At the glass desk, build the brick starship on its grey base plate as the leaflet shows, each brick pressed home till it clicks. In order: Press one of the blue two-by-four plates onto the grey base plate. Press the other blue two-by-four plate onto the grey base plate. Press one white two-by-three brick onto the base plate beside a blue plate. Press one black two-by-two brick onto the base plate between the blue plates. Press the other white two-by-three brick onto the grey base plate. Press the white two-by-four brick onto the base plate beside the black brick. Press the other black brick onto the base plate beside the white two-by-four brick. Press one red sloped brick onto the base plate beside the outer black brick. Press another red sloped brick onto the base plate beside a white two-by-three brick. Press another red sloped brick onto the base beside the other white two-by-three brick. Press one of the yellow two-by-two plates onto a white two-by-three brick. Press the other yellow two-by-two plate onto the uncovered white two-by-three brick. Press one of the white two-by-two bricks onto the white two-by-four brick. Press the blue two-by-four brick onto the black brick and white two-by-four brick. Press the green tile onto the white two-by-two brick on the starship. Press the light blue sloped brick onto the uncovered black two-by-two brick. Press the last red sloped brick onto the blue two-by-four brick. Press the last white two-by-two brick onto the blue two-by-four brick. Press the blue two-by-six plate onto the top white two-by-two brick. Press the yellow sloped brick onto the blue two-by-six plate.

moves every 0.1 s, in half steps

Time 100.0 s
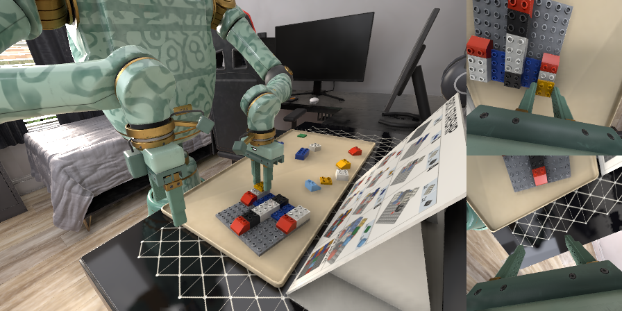C524 R467560332499600500560500420080e396502321 L512583381499600500441500580030e536523450

L500510500
L500520502
L500522502
L500526502
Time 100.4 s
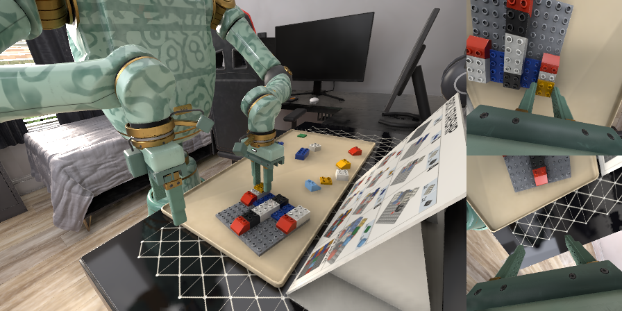C524 R467560332500600500560500420080e396502321 L512583381498600500441499581030e536523449

L500528502
hold
hold
L500514502
L500504502500500500511
